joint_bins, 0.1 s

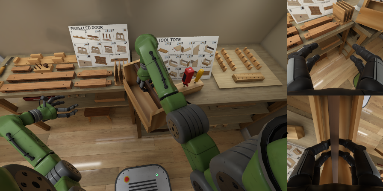R joints -15 -3 96 18 54 -143 -38, 525 -87 999, 0 -4 -100, -33 94 -4, 9, tips 18 -12 146, 18 13 146, -18 13 146, -18 -12 146. L joints 46 -15 54 64 92 -114 52, 520 355 919, 64 -51 -57, -62 -78 1, 89, tips 18 52 146, 18 -52 146, -18 -52 146, -18 52 147. Torso joints 717. Base. Camera 106 -8 1551, 55 -7 -83, -13 -99 0

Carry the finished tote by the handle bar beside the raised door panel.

128 134 126 122 126 129 139 0 128 128 128 128 128 128 128 128 128 128 128 128 128 128 128 128 128 128 128 180 128 128 128 128 128 128 128 128 128 128 128 128 128 128 128 128
